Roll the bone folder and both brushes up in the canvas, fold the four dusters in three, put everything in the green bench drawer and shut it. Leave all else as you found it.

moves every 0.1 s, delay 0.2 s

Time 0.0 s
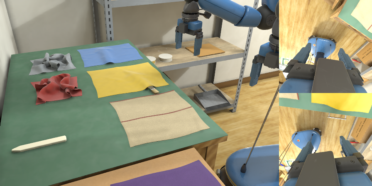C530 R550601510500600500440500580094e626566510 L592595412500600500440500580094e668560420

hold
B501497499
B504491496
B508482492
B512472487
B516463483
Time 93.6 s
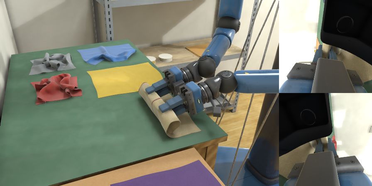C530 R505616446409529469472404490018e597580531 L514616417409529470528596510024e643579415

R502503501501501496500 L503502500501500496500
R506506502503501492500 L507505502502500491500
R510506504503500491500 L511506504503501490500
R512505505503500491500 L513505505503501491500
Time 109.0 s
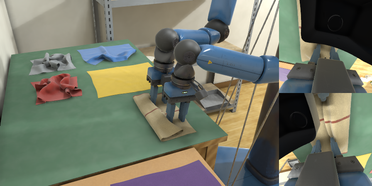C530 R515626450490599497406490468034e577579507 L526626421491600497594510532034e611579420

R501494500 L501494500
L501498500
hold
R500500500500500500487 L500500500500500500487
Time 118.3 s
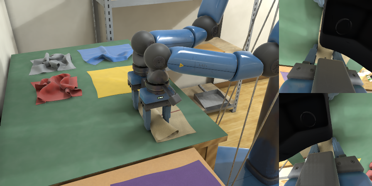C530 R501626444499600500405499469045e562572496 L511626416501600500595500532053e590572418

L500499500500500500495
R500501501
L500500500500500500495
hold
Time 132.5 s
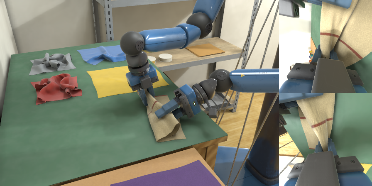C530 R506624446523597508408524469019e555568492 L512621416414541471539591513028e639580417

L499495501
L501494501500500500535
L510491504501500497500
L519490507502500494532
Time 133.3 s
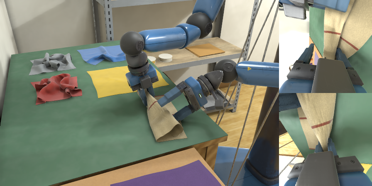C530 R506624446523597508408525469019e555568492 L518616418417549473546587515076e644579415

L497504499505500485500
L497503499505500485500
L496503499506500485500
L496504499506500485504
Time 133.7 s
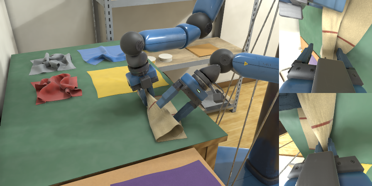C530 R506624446523597508408525469019e555568492 L518617418429566476563575521081e638580417

L496504499505500485500
L497503499505500485500
L498504499505500485500
L498505499505500485500
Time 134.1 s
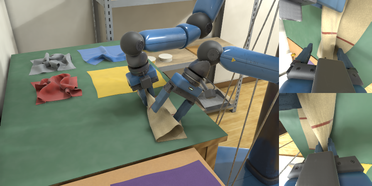C530 R506624446523597508408525469019e555568492 L517618418444581482577559525085e627581419

L498505499505500485500
L498505499505500485500
L498506499505500485500
L498507499505500485500
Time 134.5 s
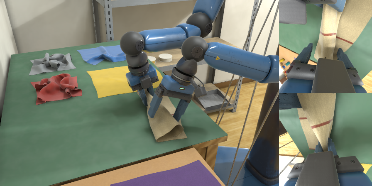C530 R506624446523597508408525469019e555568492 L516621418466594489589535529085e614580420

L498507500505500485500
L498506500505500486495
L500503499504500489500
L501501500502500493495
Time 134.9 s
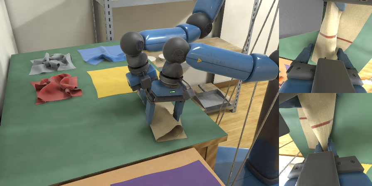C530 R506624446523597508408525469019e555568492 L515624417489599496594512531085e601577419

L501500501501500495500
L501500501502500495495
L501500500502500495500
L501500500502500495495
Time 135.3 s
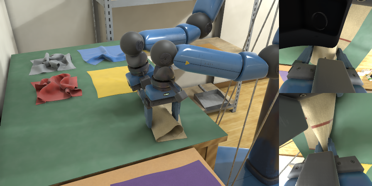C530 R506624446523597508408525469019e555568492 L515625417501600500595499531080e594574419

L500500500501500495500
L501500500501500495495
L501500500502500495500
R500500500500500500504 L501500500502500495495
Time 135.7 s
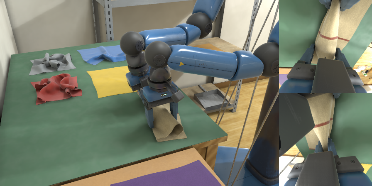C530 R506624446523597508408525469019e555568492 L515625417509600503595490531070e590572418

R500500500 L501500500502500495500
L501500500502500495495
L501500500501500495500
L501499500501500496495
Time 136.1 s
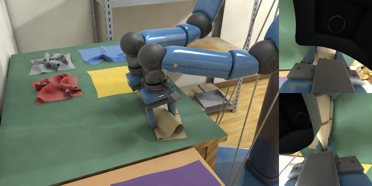C530 R506624446523597508408525469018e555568492 L516625417517598506594482530060e586570417

hold
L500500501501500499495
hold
L500500500500500500495
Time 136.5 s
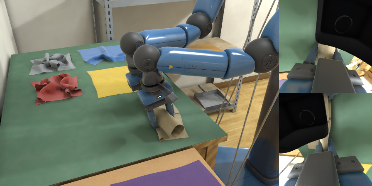C530 R506624446523597508408525469018e555568492 L516625417522597507592477530050e583569417

hold
L500500500500500500495
hold
R500500500500499500504 L500499500500500500495
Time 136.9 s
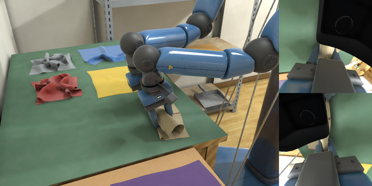C530 R506624446523597508408525469019e555568492 L516625418523597508592476530041e583569417

hold
R500500500500500500504 L500500500500500500495
hold
R500500500500501500504 L501500500500500500495
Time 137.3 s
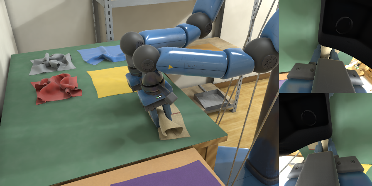C530 R506624446523597508408525468020e555568492 L516625418523597508592476530032e582569417

hold
L500500500500500500495
hold
L500500500500500500495
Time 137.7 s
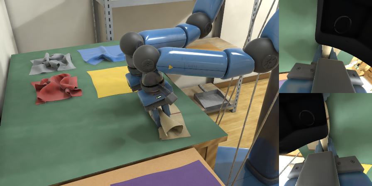C530 R506624446524597508408525469018e555568492 L516625417523597508592476530024e583569417

hold
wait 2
R501500500498499506500 L500499500498500506500
R501500500496499512500 L500499500496500512500
R501499500494500515500 L501499501495500515500
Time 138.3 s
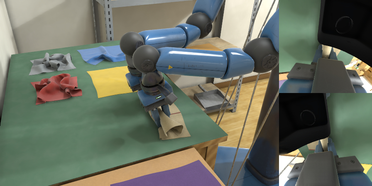C530 R506624446522597508408524469018e555568492 L516625417522597507592477530023e582568417

R501498500494500515500 L502498500494500515500
R501499500495500514500 L501499500495500515500
R500500500495500514500 L500499500495500514500
R500500500495500515500 L500499500495500514500
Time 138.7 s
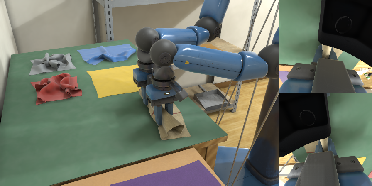C530 R506624446500600500405500468018e565574498 L516624417500600500595500532023e594574419

R500499500495500515500 L500499500495500514500
R501499500495499514500 L501499500495500514500
R501500500495500514500 L501499500495500515500
R500499500495500515500 L500499500495500515500
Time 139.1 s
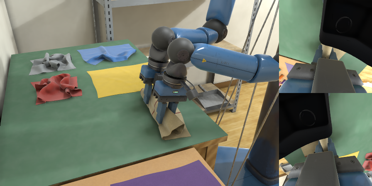C530 R506624446481598494407480469018e574578505 L516624417482598494593519531023e606578420

R500499500495500515500 L500499500495500514500
R500499501495500514500 L500499500495500514500
R501498501495500514500 L501499500495500515500
R501498501495500515500 L501498501495500515500
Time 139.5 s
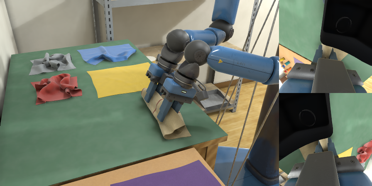C530 R507623446460591487414458471018e584580513 L517623418461591487586542529023e619580420

R501498501495500515500 L501498500495500515500
R501498500495500515500 L501498500494500514500
R501498500495500515500 L501498500494500514500
R502498501495500514500 L502498500495500515500
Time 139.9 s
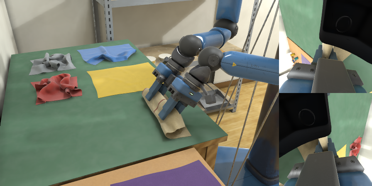C530 R507622447439577480427436475018e591581521 L517622418439577480573564524023e630581419

R502498501495499514500 L502498501495500515500
R502499501495500515500 L502498501495500514500
R502499501495500515500 L502498500495500514500
R502498501495500514500 L502499500495500515500
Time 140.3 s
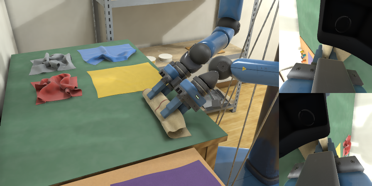C530 R508621447424560474443420481018e596580528 L518621418424560474557580519024e639580417

R502499501495500513500 L502499501495500514500
R501499501497500509500 L502499501497500508500
hold
R500499500
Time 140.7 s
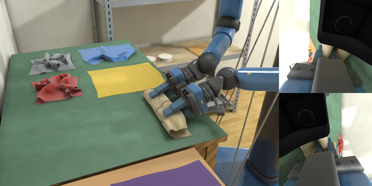C530 R509621447414542471460409487018e598580532 L519621418414541471539591513024e644579415

hold
hold
R500498500500500500510
R500496500500500500516
R499495500
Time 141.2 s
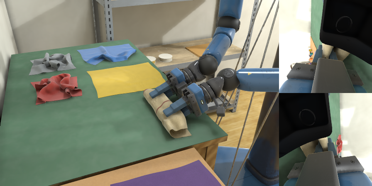C530 R509621447413541471462409487018e598580533 L519621418413541471539591513023e645579415

R501494500500500500539
R510490504501500497500
R519488508502500494539
R518489507502500492500
